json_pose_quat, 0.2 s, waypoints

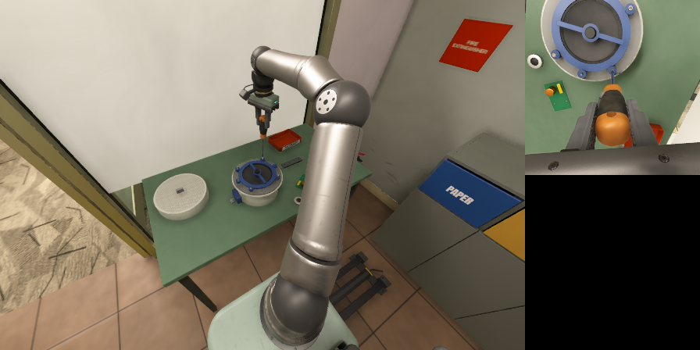R 579 -229 306, 0 0 -100, 94 35 0, 31. Base. Camera 1 110 722, 59 -34 -73, -50 -86 0
{"arm": {"position": [0.579, -0.229, 0.306], "rotation": [0.002, 0.568, 0.823, 0.000], "gripper": 0.031}, "base": [0.000, 0.000, 0.000]}

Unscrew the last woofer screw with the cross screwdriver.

{"arm": {"position": [0.578, -0.229, 0.305], "rotation": [0.002, 0.759, 0.651, 0.000], "gripper": 0.021}}
